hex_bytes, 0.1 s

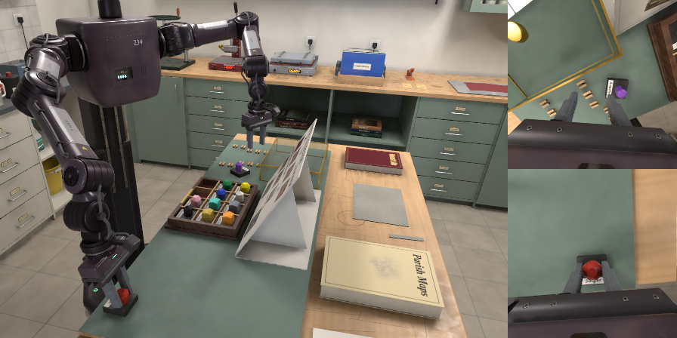R -278 628 613, 21 97 -6, -25 0 -97, 31. L 21 550 1304, 0 100 0, -74 0 -67, 50. Base. Camera 673, 1 45 89, 100 -2 0

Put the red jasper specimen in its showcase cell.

81D7FC778800800800FFF8008008008008008008B0800800800
